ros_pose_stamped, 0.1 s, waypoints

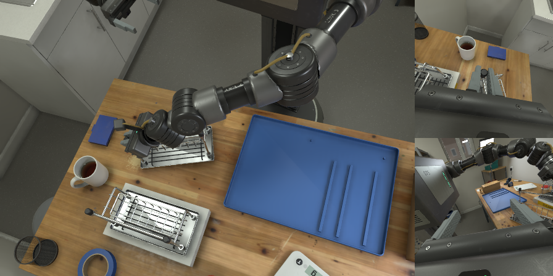R 343 -292 307, 4 100 -7, 100 -4 -3, 110. L 686 -149 219, 18 -74 -65, -97 -24 0, 14. Camera 844 344 1028, -29 -32 -90, -50 86 -15
right_pose: {position: {x: 0.3434, y: -0.2922, z: 0.3067}, orientation: {x: -0.536, y: -0.498, z: -0.484, w: 0.480}}
right_gripper: {position: 0.1100}
left_pose: {position: {x: 0.6863, y: -0.1489, z: 0.2185}, orientation: {x: 0.713, y: -0.561, z: 0.332, w: 0.258}}
left_gripper: {position: 0.0145}

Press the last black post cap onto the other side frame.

right_pose: {position: {x: 0.3436, y: -0.2913, z: 0.3069}, orientation: {x: -0.536, y: -0.498, z: -0.485, w: 0.480}}
left_pose: {position: {x: 0.6888, y: -0.1615, z: 0.2151}, orientation: {x: 0.711, y: -0.562, z: 0.335, w: 0.258}}
left_gripper: {position: 0.0000}
